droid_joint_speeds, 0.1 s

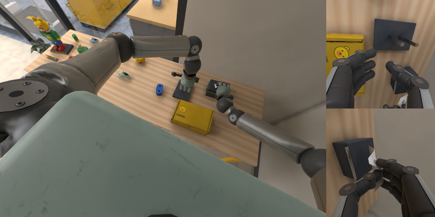R joints 52 29 -98 82 19 -46 78, 695 -78 178, 86 13 -50, 49 8 87, 0, tips 0 -6 144, 23 1 144, 0 7 147, -23 3 145. L joints 67 24 -82 82 -79 -31 -31, 581 113 194, 19 2 -98, 98 10 19, 18, tips 0 19 145, 23 -17 147, 0 -17 146, -23 -17 146. Torso joints 905. Base. Camera 111 29 849, 37 20 -91, 47 -88 0

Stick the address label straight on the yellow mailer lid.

[-0.02, 0.00, -0.76, 0.57, 1.49, -0.50, -0.78, 1.00, 0.000, 0.000, 0.000, 0.000, 0.000, 0.000, 0.000, 0.000, 0.000, 0.000, 0.000, 0.000, 0.01, 0.00, 0.01, -0.01, -0.01, 0.01, 0.00, 0.85, 0.000, 0.000, 0.000, 0.000, 0.000, 0.000, 0.000, 0.000, 0.000, 0.000, 0.000, 0.000, -0.009, 0.000, 0.000, 0.00]
